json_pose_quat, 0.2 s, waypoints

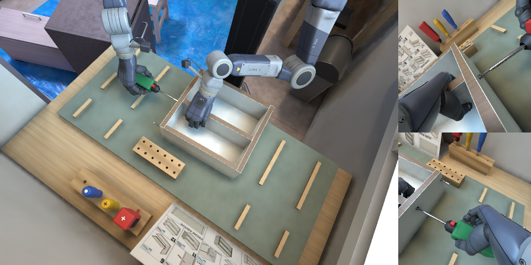R 471 -175 116, -38 31 -87, 92 2 -39, 36, tips 15 18 125, 22 69 125, 4 69 125, -13 69 122, -28 67 109. L 476 30 64, -4 2 -100, -100 2 4, 10, tips 16 -29 123, 22 -54 125, 5 -55 125, -12 -55 120, -27 -54 109. Base. Camera 798 170 840, -34 -12 -93, -49 87 7
{"right": {"position": [0.471, -0.175, 0.116], "rotation": [0.250, -0.698, -0.671, 0.031], "gripper": 0.036, "thumb": [0.015, 0.018, 0.125], "index": [0.022, 0.069, 0.125], "middle": [0.004, 0.069, 0.125], "ring": [-0.013, 0.069, 0.122], "little": [-0.028, 0.067, 0.109]}, "left": {"position": [0.476, 0.030, 0.064], "rotation": [0.007, 0.698, -0.715, -0.020], "gripper": 0.010, "thumb": [0.016, -0.029, 0.123], "index": [0.022, -0.054, 0.125], "middle": [0.005, -0.055, 0.125], "ring": [-0.012, -0.055, 0.120], "little": [-0.027, -0.054, 0.109]}, "base": [0.000, 0.000, 0.000]}

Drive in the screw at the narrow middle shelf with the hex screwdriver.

{"right": {"position": [0.468, -0.167, 0.117], "rotation": [0.265, -0.695, -0.667, 0.039], "gripper": 0.021, "thumb": [0.025, 0.072, 0.099], "index": [0.020, 0.043, 0.117], "middle": [0.005, 0.057, 0.122], "ring": [-0.012, 0.062, 0.120], "little": [-0.028, 0.064, 0.108]}, "left": {"position": [0.473, 0.027, 0.060], "rotation": [0.017, 0.697, -0.717, -0.016], "gripper": 0.000, "thumb": [0.019, -0.059, 0.111], "index": [0.020, -0.037, 0.117], "middle": [0.005, -0.048, 0.122], "ring": [-0.011, -0.048, 0.117], "little": [-0.026, -0.053, 0.109]}, "base": [-0.001, 0.000, 0.000]}
